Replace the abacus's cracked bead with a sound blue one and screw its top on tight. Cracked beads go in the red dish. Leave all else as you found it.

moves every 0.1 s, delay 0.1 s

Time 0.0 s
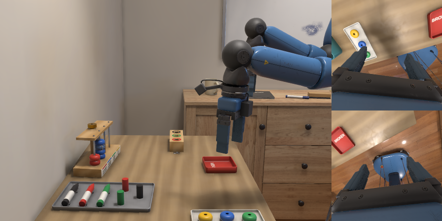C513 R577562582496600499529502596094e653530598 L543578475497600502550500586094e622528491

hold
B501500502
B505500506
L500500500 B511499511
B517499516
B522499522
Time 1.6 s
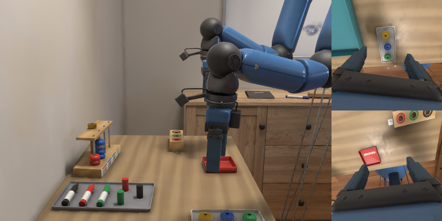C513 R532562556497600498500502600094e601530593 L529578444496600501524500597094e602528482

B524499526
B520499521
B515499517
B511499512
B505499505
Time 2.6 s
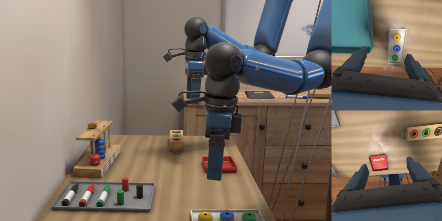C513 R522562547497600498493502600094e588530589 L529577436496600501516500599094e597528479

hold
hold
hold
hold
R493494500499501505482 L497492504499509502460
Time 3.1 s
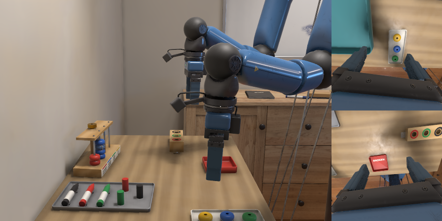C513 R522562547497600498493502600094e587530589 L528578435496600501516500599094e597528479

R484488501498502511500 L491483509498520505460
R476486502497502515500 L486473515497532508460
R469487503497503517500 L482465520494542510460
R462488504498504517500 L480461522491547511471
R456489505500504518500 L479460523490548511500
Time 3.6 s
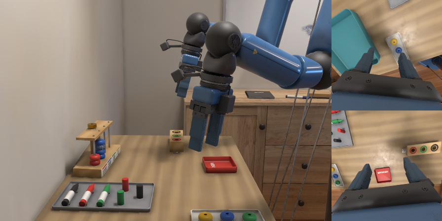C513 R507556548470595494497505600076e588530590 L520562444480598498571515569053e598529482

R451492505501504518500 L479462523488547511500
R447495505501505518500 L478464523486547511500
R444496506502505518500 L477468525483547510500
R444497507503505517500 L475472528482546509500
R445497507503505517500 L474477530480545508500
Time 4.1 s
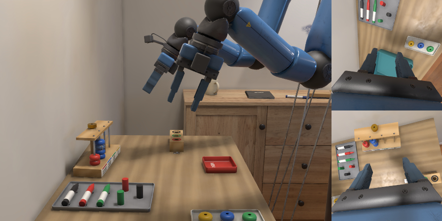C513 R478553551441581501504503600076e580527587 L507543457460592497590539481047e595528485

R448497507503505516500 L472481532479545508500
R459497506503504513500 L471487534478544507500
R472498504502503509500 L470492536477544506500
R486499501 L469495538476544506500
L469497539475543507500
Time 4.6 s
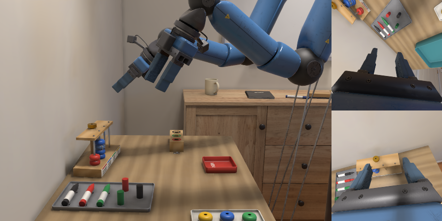C513 R459552553427567508511500599076e573524584 L490537477448585499536521409047e589527490

R501500500500500501500 L469498540474542507500
L468498540473542507500
L468499539472541506500
L470499537473538507500
L477499529479530506500
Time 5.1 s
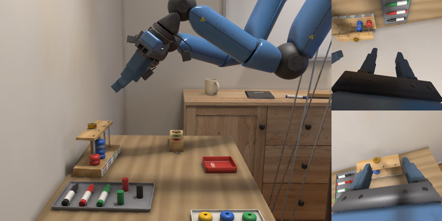C513 R459552553426567508511500599076e573524585 L471536500437578502456467416047e582523497

L484499519485520504500
L492499510492510502500
hold
hold
L501500499
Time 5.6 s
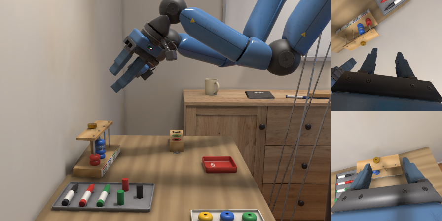C513 R459552553426567508511500599076e573524585 L468536503436577502447458427047e579522499

hold
hold
R500501500 L500502500
R500506500e500506500 L500506500e500506500
R500513500e500514500 L501512500e500514500
R500519500e500520500 L500518500e500520500
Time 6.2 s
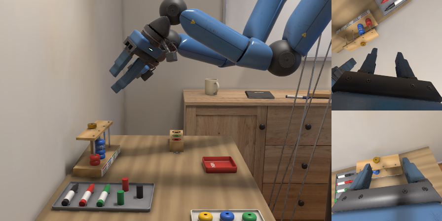C513 R459554553426567508511500599076e573527585 L468538503436577502447458427047e579525499

R500523500e500521500 L500524500e501522500
R500526500e501521500 L500527500e502522500
R500523500e500520500 L500523500e501521500
R501520500e500520500 L500519500e500520500
R501519500e500520500 L501518500e500520500
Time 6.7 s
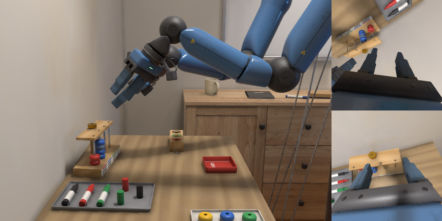C513 R459567553426567508511500599076e573538585 L468551503436577502447458427047e580537499

R500519500e500520500 L501519500e500520500
R500518500e499520500 L500519500e500520500
R500519500e500520500 L500519500e500520500
R500520500e500520500 L500519500e500520500
R500519500e500520500 L500519500e500520500
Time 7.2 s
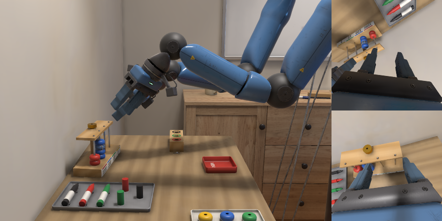C513 R459578553426567508511500599076e573549585 L468562503436577502447458427047e580548499

R500519500e500520500 L500519500e500520500
R500516500e500520500 L500516500e499519500
R501510500e499517500 L500511500e498516500
hold
R500500500
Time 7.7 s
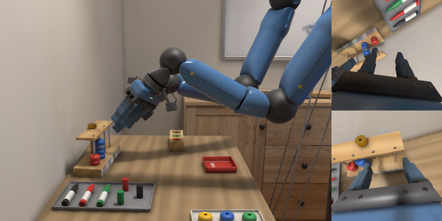C513 R459586553426567508511500599076e573558585 L468571503436577502447458427047e579557499

hold
hold
hold
R495507501
R490513501
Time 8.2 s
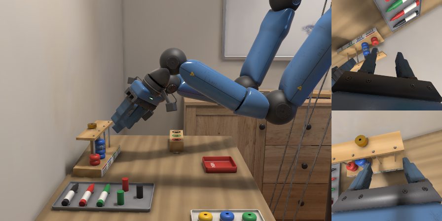C513 R459586553426567508511500599076e572558584 L468570503436577502447458427047e579556499

R485517501
R482520502
R482519502
R483516502
R487513502
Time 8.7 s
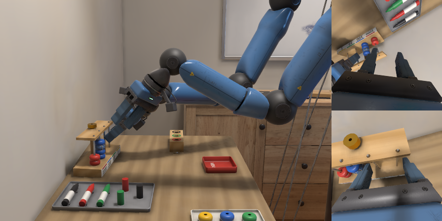C513 R450596553426567508511500599076e565553583 L468570503436577502447458427047e579556499

R491509501500500499500
R495504501
R499501501500500500500
hold
R500499500500500500480
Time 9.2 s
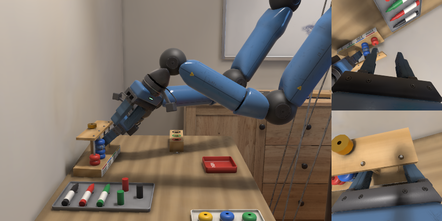C513 R446600554426567508511500599076e562551582 L468570503436577502447458427047e579556499

hold
hold
hold
hold
hold
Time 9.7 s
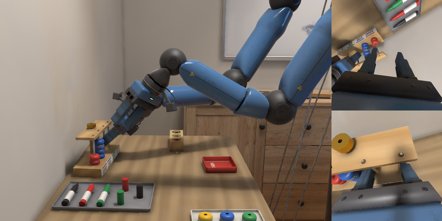C513 R446600554426567508511500599061e562551582 L468570503436577502447458427047e579556499

R501500500
R508500499
R517500499500500500490
R525499499
R530499499
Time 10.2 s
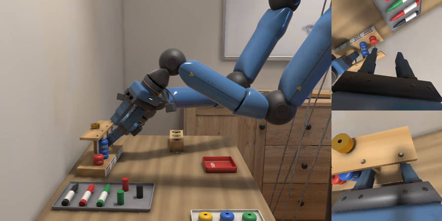C513 R454600554426567508511500599061e568556584 L468571503436577502447458427047e579556499

R531499499
R530499499 L501499500
R530499499
R530499499
R530499499
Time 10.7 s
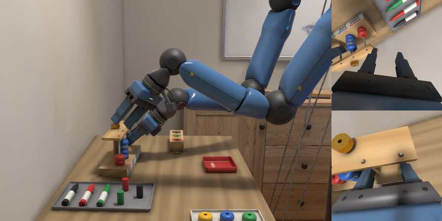C513 R471600554426567508511500599061e583563588 L468570503436577502447458427047e579556499

R530499499
R526499500
R520498500500500499515
R511498500
R503499499
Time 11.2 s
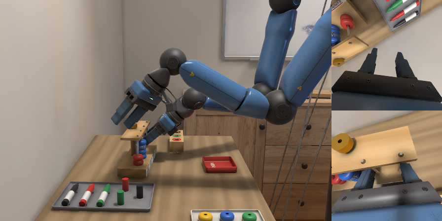C513 R481599554426567508511500599070e592565592 L468570503436577502447458427047e579556499

hold
hold
hold
R508493499
R517485498 L500500502499501499500
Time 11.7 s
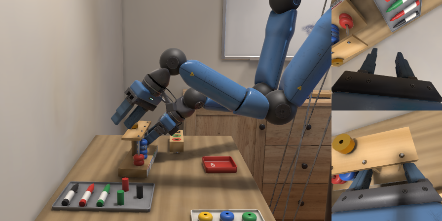C513 R482598554427567508511500599076e592566592 L468571503436577502447458427047e579556499

R525477497499501500500 L502500508496505496500
R528473498495502498504 L504500517492510492500
R520478501483507494500 L505501530487518486500
R508485504471513489500 L506503540483525481500
R499490507463519484500 L506503545483530478500
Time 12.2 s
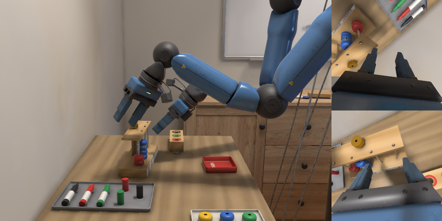C513 R493586554436577495527528592080e597567595 L470572518458591501417462458047e570550504

R494492508460521480500 L507504546485532476500
R491492509460522477500 L508504545489533476500
R489491510462524475500 L508505542493532478500
R488491511464524472500 L507506531497526482500
R487490512466523470500 L506507520499518487500
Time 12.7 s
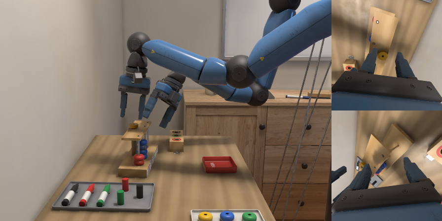C513 R487582560466584457579550535080e582564597 L474575539497600500401497515047e552530517

R485490514469523467500 L503504510500509494500
R485490514472522465500
R486490512477518468500 L500500499
R489491510482514473500 L500500499500500500500
R494495506490508485500
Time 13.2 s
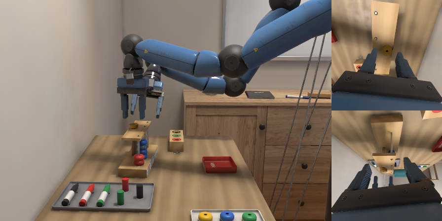C513 R480577566491572431600504492080e563555605 L474576541500600500402500520047e550526518

hold
R501499499500500500500
hold
R500501498501500500492 L501501500
R499506494 L500509500
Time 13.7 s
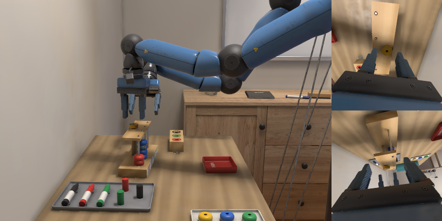C513 R480577566493571430599500489080e562554605 L474576541500600500402500520047e550526518

R499511489 L499516500
R499514485 L499517500
R499515484 L500514500
R499513486 L500508500
R499509490
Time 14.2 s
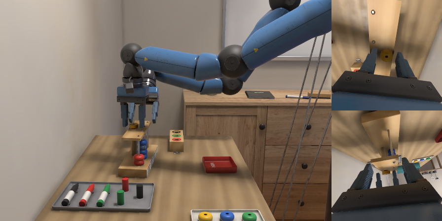C513 R479584559493571430599500489072e562555602 L474583541500600500402500520047e550527518

R500505495
hold
hold
R500499500500500500474 L501500500500500500469
hold
hold
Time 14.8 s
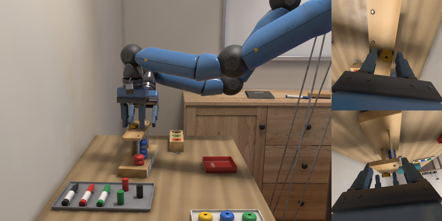C513 R479585557493571430599500489072e562555602 L474583541500600500402500520047e551527518

L500499500
hold
hold
L500499500500496500500
L500499500500478500500
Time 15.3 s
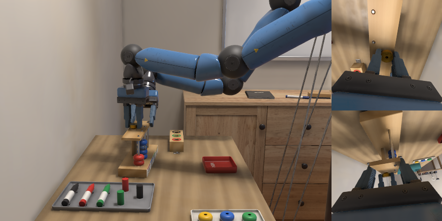C513 R479585557493571430599500489058e562555602 L474583541500600500402500519029e551527518

L500499500500458500500
L500499500500449500500
L500499500500448500500
L500499500500448500500
L500499500500448500500
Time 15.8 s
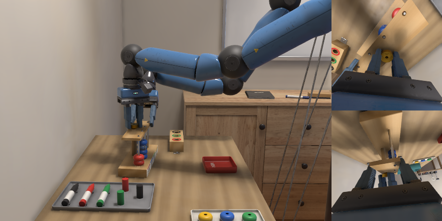C513 R479585557493571430599500489058e562555602 L474583541500600500419500441029e551527518

L500499500500447500500
L500499500500447500500
L500499500500448500500
L500499500500448500500
L500499500500447500500
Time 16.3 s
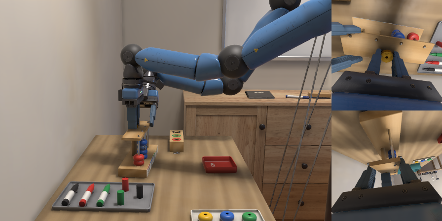C513 R479585557493571430599500489058e562555602 L474583541500600500505500400029e550527518

L500499500500447500500
L500499500500448500500
L500499500500448500500
L500499500500448500500
L500499500500447500500
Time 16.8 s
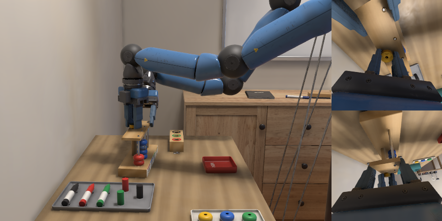C513 R479585557493571430599500489058e562555602 L474583541500600500587500451029e550527518

L500499500500447500500
L500499500500448500500
L500499500500448500500
L500499500500448500500
L500499500500447500500
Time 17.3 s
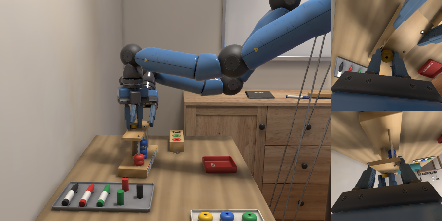C513 R479585557493571430599500489058e562555602 L474583541500600500589500546029e550527518

L500499500500451500500
L500499500500470501500
L500499500500489501500
hold
L499499500500500500500
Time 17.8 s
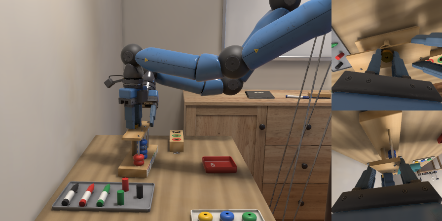C513 R479585557493571430599500489058e562555602 L474583541500600500549500587029e551527518

hold
L500499500
hold
L500499500500500500510
L500499500500500500509
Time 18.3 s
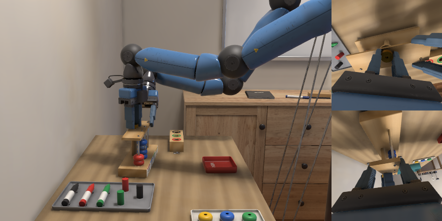C513 R479585557493571430599500489058e562555602 L474583541500600500549500587029e550527518

hold
L500499500
L500500500500504500500
L500500500500523500500
L501500500500544500500
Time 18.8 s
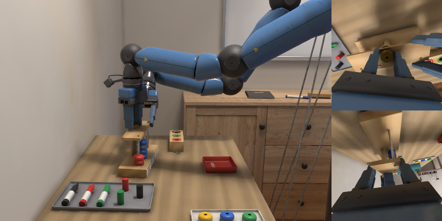C513 R479585557493571430599500489058e562555602 L474583541500600500555500583038e550526518

L501499500500553500500
L501500500500554500500
L500500500500555500500
L500500500500555500500
L500499500500554500500
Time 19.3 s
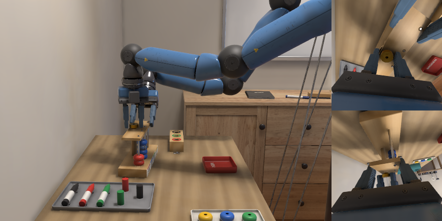C513 R479585557493571430599500489058e562555602 L474583541500600500600500498038e550527518

L500499500500554500500
L500500500500555500500
L501500500500555500500
L501499500500555500500
L500499500500555500500
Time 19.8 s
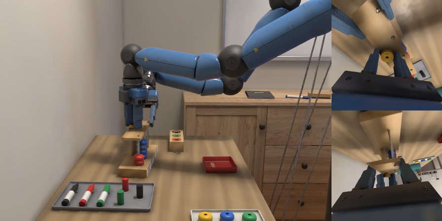C513 R479585557493571430599500489058e562555602 L474583541500600500549500413038e551527518

L500500500500554500500
L500500500500554500500
L500500500500555500500
L501500500500555500500
L501499500500554500500
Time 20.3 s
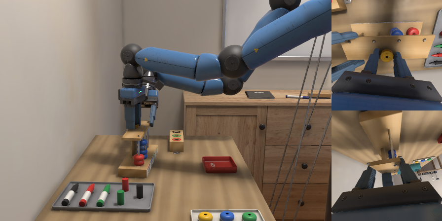C513 R479585557493571430599500489058e562555602 L474583541500600500441500419038e551527518

L500499500500554500500
L500500500500555500500
L500500500500555500500
L500499500500554500500
L500499500500554501500
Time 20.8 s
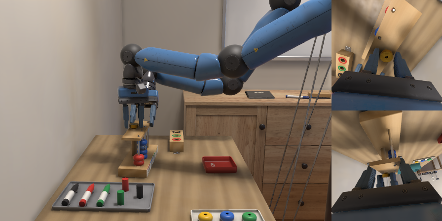C513 R479585557493571430599500489058e562555602 L474583541500600500400500510038e550526518

L501500500500555501500
L501500500500555500500
L500500500500555500500
L500499499500554500500
L500499499500554500500
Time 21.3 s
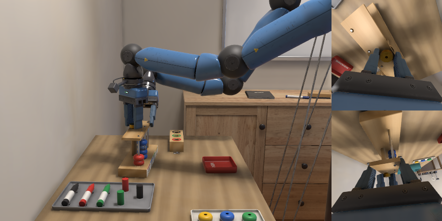C513 R479585557493571430599500489058e562555602 L474583541500600500449500586038e550527518

L500499500500551501500
L500500500500532501500
L501500500500511500500
hold
L500500500500500500477
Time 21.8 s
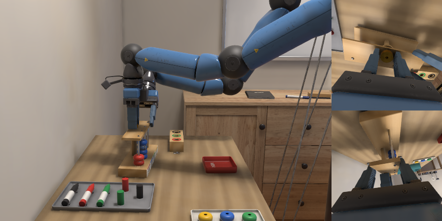C513 R479585557493571430599500489058e562555602 L474583541500600500507500600038e551527518

hold
hold
hold
hold
hold
L500499500500496500500
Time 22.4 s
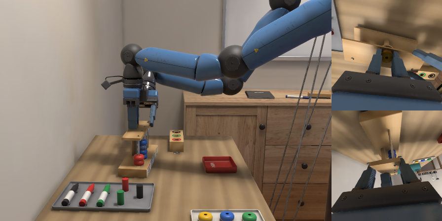C513 R479585557493571430599500489058e562555602 L474583541500600500507500600027e551527518

L500499500500477500500
L500499500500456500500
L500499500500447500500
L500499500500446500500
L500499500500445500500
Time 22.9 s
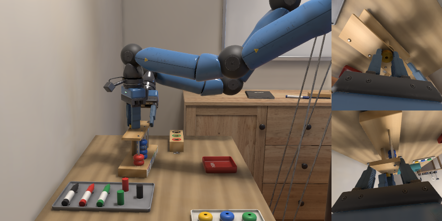C513 R479585557493571430599500489058e562555602 L474583541500600500436500577027e551527518

L500499500500445500500
L500499501500445500500
L500499501500445500500
L500499501501446500500
L500499501501446500500
